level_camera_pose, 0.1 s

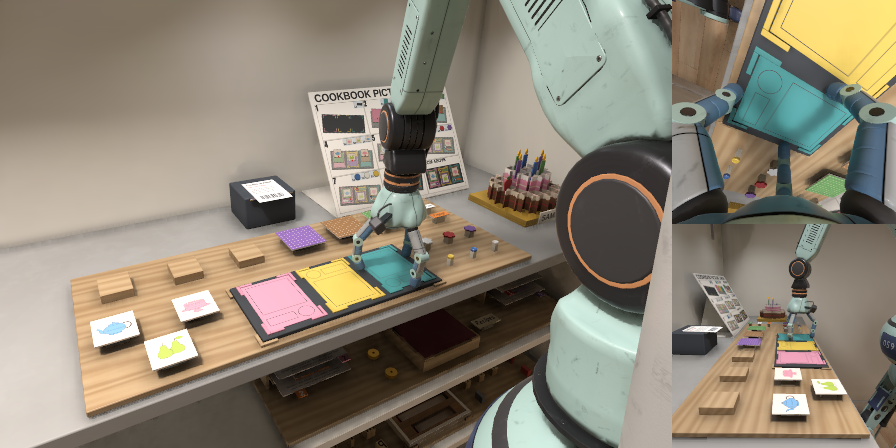R 115 425 710, 0 100 0, -51 0 86, 102, tips 0 -58 147, 52 30 147, -51 30 147. Base. Camera 460, 1 44 90, 100 -2 0
R529606428500600500449500586102t500500500i500500500m500500500 B500500500

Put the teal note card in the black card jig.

R529604428500600500449500586104i502502500m499501500
